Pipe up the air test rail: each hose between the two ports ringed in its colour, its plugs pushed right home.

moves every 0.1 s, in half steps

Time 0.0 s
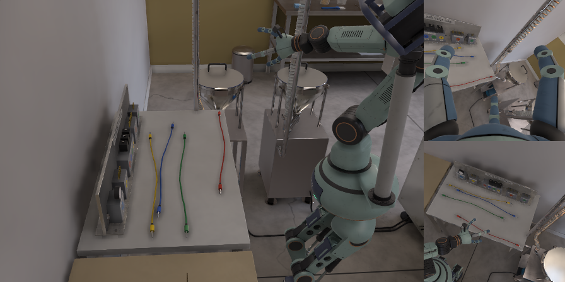C534 R548631606423537553556498583142t500418647i571541647m429541647e659596514

Rt500501500i499500500m501500500
R500502500t500512500i490494500m510494500
R500506500
R500506500t500510499i491495499m509495499
Rt500507499i491495499m509495499
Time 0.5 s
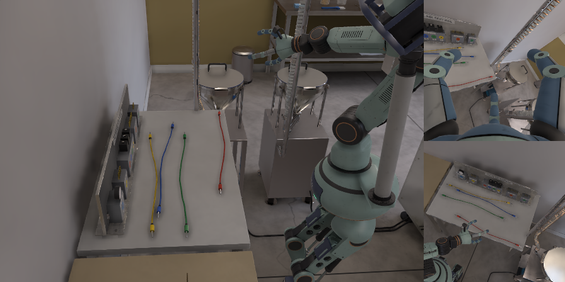C534 R548632606424537553556498583124t500430647i560535647m440535647e659596514

Rt500506500i490495500m510495500
Rt500506500i490494500m510494500
Rt500506500i489494500m511494500
Rt500507500i490494500m510494500 B502499500
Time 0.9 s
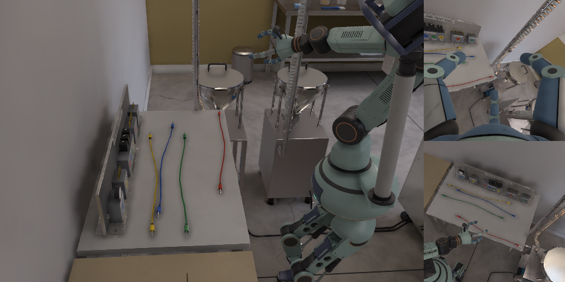C534 R548632606424537553556498583101t500438646i549528647m451528647e659596514

Rt500508500i490494500m510494500 B508494502
Rt500508500i490494500m510494500 B519487505
Rt500509500i490494500m510494500 B530480508
Rt500509500i490494500m510494500 B539475510
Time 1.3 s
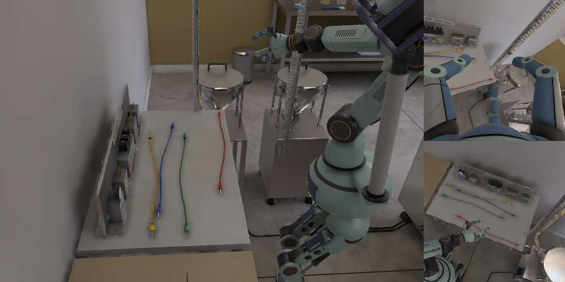C534 R541632609423537552555498583076t500448646i537521647m463521647e652596520

Rt500511500i490494500m510494500 B545471511
Rt500512500i490494500m510494500 B548468512
Rt500512500i489494500m511494500 B548468512
Rt500512500i496497500m505497500 B546469512
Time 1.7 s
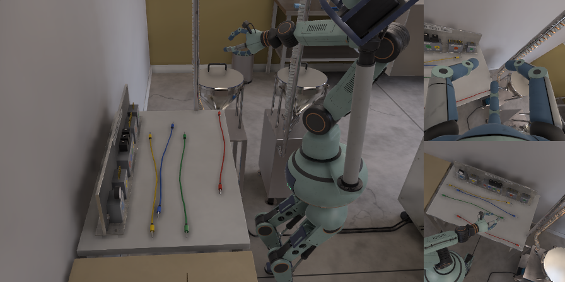C534 R518632620421537549552498585048t500462647i525515647m475515647e633596534

Rt500512500i495497500m505497500 B540473511
Rt500512500 B533478509
Rt500505498i490494496m510494496 B524485506
Rt500502500i498499500m501499500 B513492503
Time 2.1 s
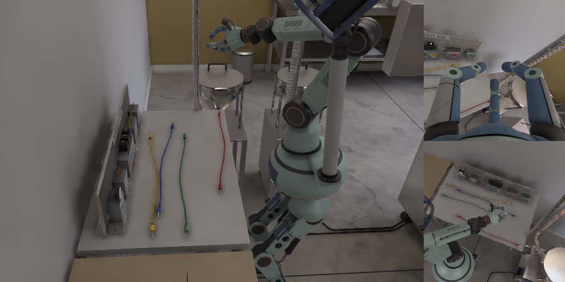C534 R500632627420537547550498587030t500475646i520511646m481511646e618596544

Rt500506498i493496497m507496497
Rt500514495i486492493m514492493
Rt500501500i499500500m501500500
Rt500496502i507504503m493504503
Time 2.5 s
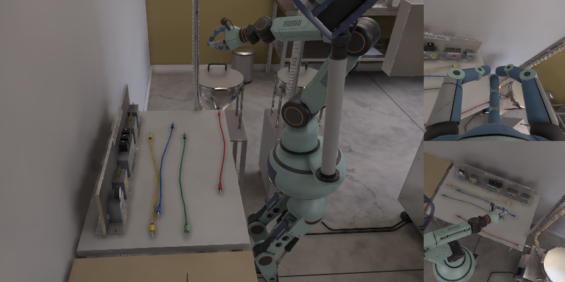C534 R500632627420537547550498587008t500484643i509505642m491505642e617596544

hold
hold
Rt500499501
hold
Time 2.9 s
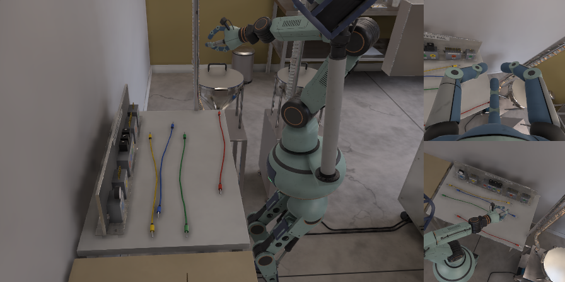C534 R500632627420537547550498587028t500477646i519511646m481511646e617596544

hold
R482492483502494502500
R463486463503488503500
R448492442503482505500
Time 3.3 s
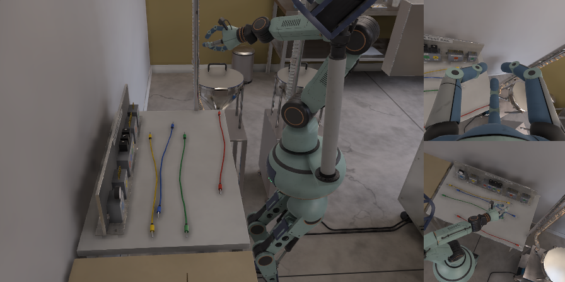C534 R497631624418536545547497588029t500477647i519511646m481511646e619595548

R439502425503478503500
R440518415500476502500
R445530410500476498500
R452540410497478497500
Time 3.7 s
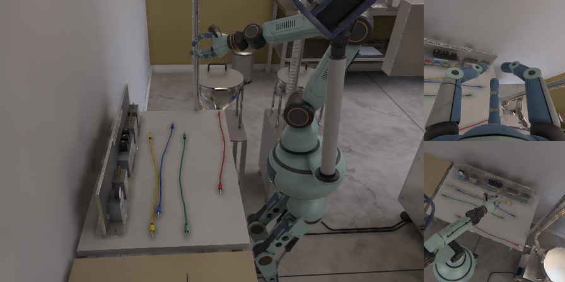C534 R485633608411534532533497594029t500477647i519511646m481511646e619592562

R458546409497480497500
R462552410501480494500
R465556414505478493500
R467560415511476494500
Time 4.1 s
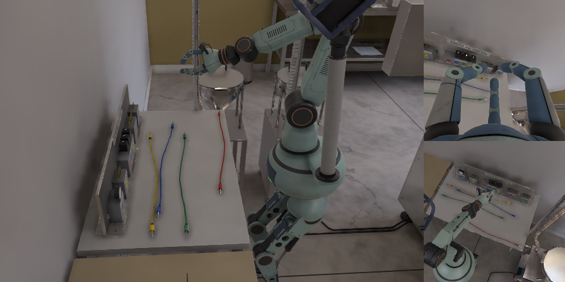C534 R474646587409538517516495599029t500477647i519511646m481511646e611589573

R469562415517474494500
R474564418519472494500
R474564420520470496500
R477564423520468498500
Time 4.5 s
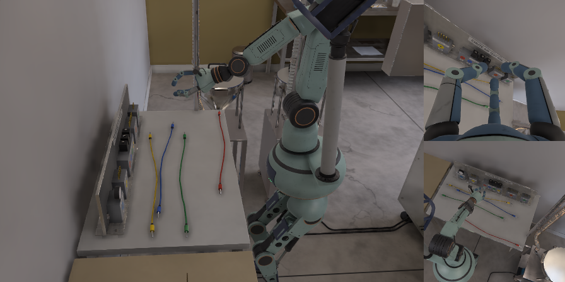C534 R469658571409540506499483599029t500477647i519511646m481511646e596586577

R478564427520466498500
R479564431518466498500
R482562434516466499500
R482562436514464499500
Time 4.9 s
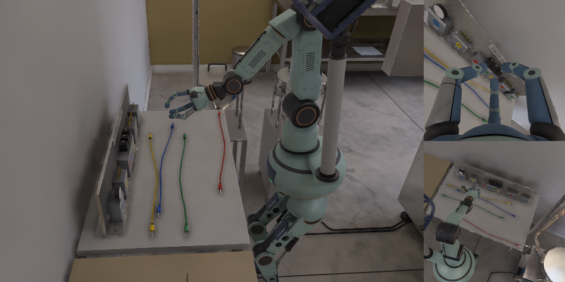C534 R464673555410542490475469592029t500477647i519511646m481511646e579586575

R482562436512462499500
R482562438508462498500
R483562440506462499500
R482558445504462499500
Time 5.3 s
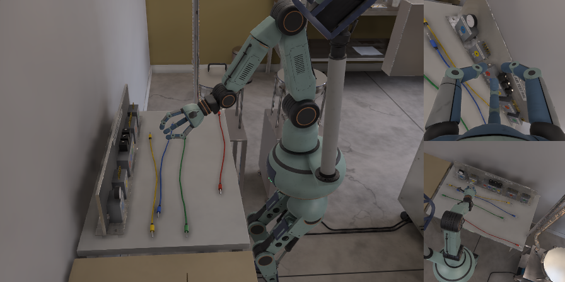C534 R460686540416544469451462579029t500477647i520511646m481511646e562590571

R484558444503462497500
R484558444501462496500
R485556448501462496500
R485554452499462496500
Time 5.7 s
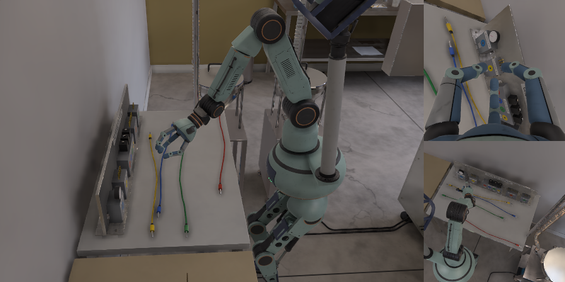C534 R456700526431547446428462558029t500477647i520511646m481511646e545597569

R485552452499460496500
R486550454500460498500
R486550454500462498500
R488550455502462498500
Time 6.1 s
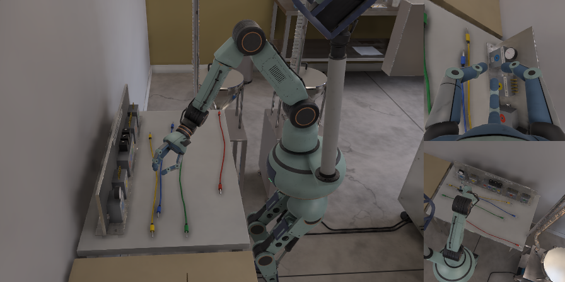C534 R454710516448548430415464538029t500477647i520511646m481511646e530607567

R488548455502462498500
R489546457502462500500
R487544460504462501500
R489544461506462501500
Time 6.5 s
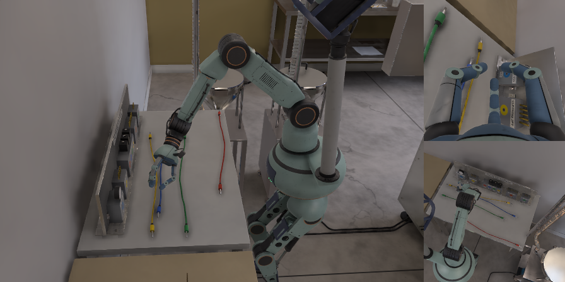C534 R452722505473551418407464509029t500477647i520511646m481511646e518619565

R489542461507462503500
R489542461509462504500
R489540461509464504500
R490536463510466506500
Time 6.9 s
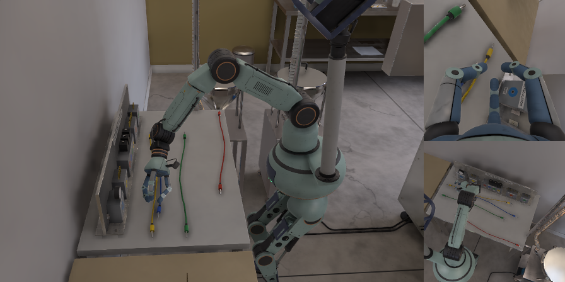C534 R450731497495556417410462480029t500477647i520511646m481511646e510632561

R491534467510470508500
R494528473510476506500
R496518482507484503500
R498508490502492502500
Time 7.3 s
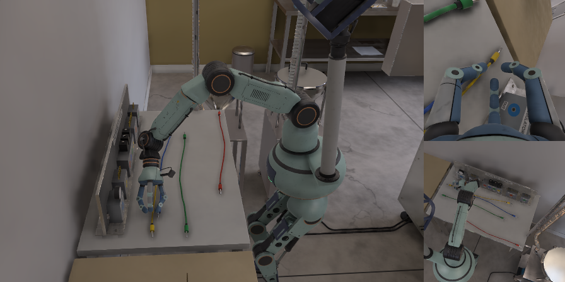C534 R449737491507561421416461462029t500477647i520511646m481511646e506641556

hold
hold
R500500500500500500500
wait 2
R502500479500498500500
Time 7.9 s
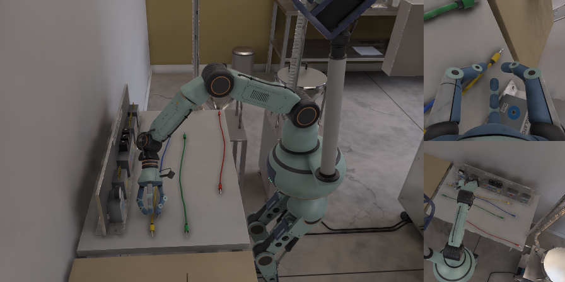C534 R449738491509561421417461460029t500477647i520511646m481511646e506641556

R506502460500496500500
R507506447500496500500
R507508447500496500500
R504516464
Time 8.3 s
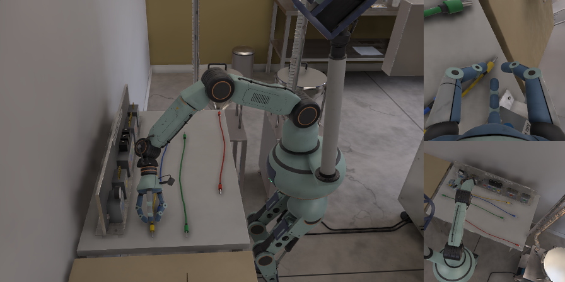C534 R450738482511561422418461458029t500477647i520511646m481511646e506644551

R502524483500498500500
R501526496
R500522500
R500514500
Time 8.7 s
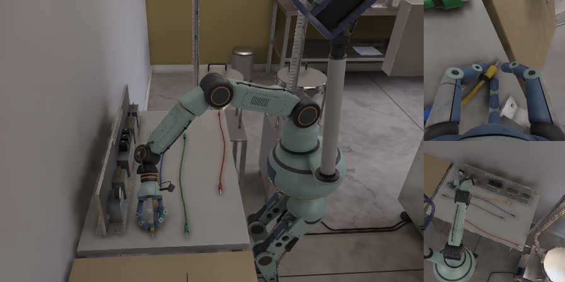C534 R451743478512561422419461456029t500477647i520511646m481511646e505648549

R500508500
hold
Rt500497501
hold
Rt500496501m498499500
Rt500503501i495498500m503496500
R498508500500500502500t500499501i498499500m501498500
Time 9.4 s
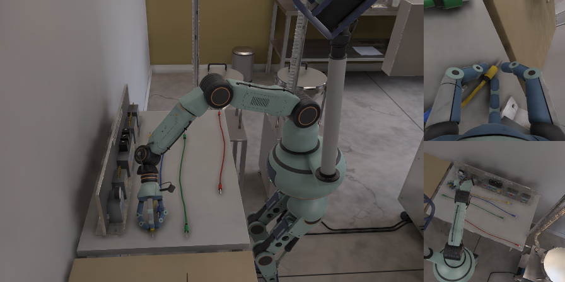C534 R451744478512561422419461457027t500480646i519511646m482512646e505649549

Rt500503499i494497498m505496498
R500506502t500506498i490494496m509494496
Rt500506498i490494495m509494496
Ri494496497
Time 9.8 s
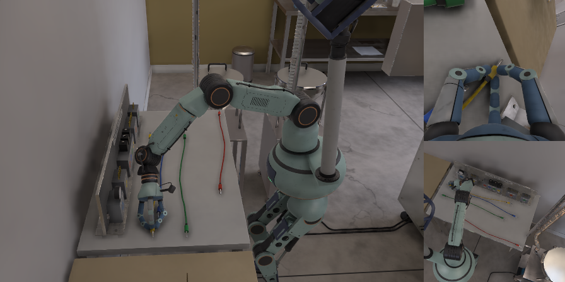C534 R451745479512561422419461456011t500485644i510506643m488509644e505649549

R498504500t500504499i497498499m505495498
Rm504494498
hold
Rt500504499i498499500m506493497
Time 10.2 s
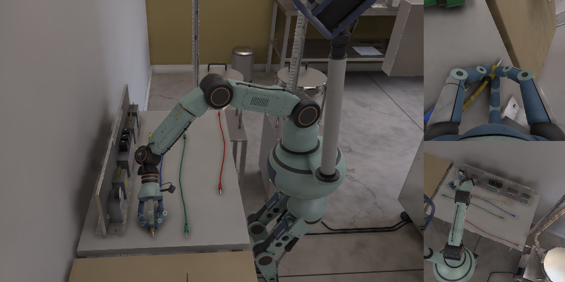C534 R451745479512561422419461456009t500486644i507504642m488509645e505649549

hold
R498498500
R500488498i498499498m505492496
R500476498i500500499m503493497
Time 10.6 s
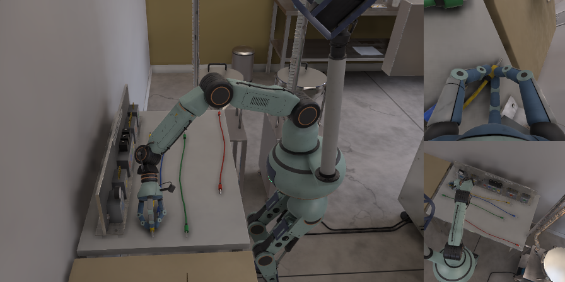C534 R451743478512561422419460457008t500485645i506504642m489508645e505648549

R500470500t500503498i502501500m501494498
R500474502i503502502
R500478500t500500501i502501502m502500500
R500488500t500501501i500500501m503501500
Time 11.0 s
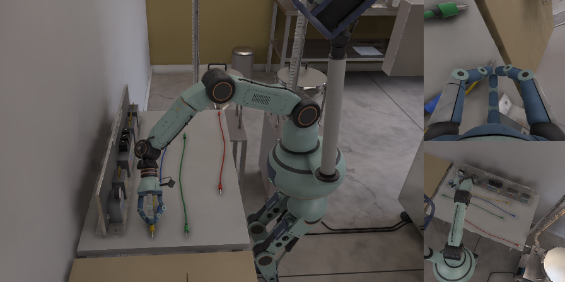C534 R451738479512562422419460457006t500488644i509505644m491504643e506644550

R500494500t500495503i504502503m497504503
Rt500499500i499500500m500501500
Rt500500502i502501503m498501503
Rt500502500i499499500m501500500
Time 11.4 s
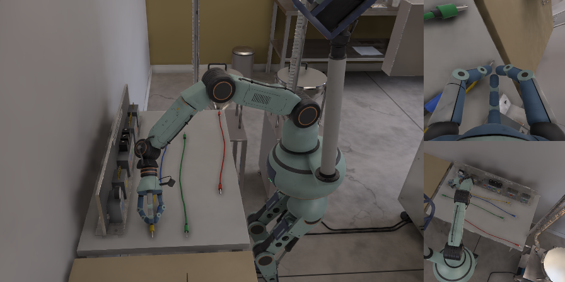C534 R451737479512561422419460456009t500487646i510506646m489506646e507643550

Rt500505498i495497497m505497498
R499500504t500499500i501501500m498501500
R495498526t500496501i504503502m495503502
R492496549t500491502i510506503m491505503
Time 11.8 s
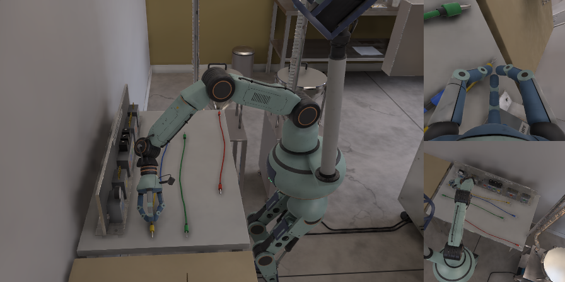C534 R450737482512561422419460457011t500486646i511507646m488507646e506643551

R494496555t500490501i510505501m491505501
R494498548i508504500m493504500
R496500528
R498500511
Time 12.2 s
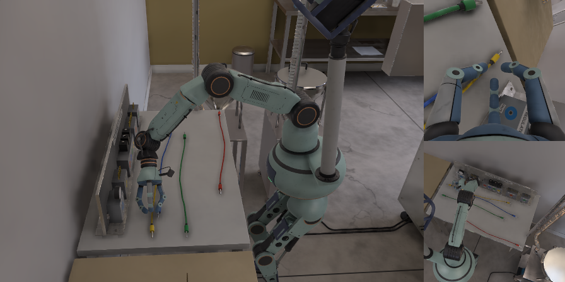C534 R449736491512561422419460457029t500478647i520511646m480511646e506642556

Rt500499500
hold
hold
R502504479
R505506458500498500500
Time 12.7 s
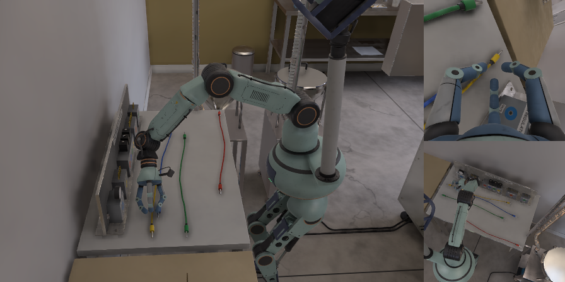C534 R449737489512561422419460457030t500477647i520511646m480511646e506642555

R507510447
R507514447500498500500
R504520464500498500500
R502526483
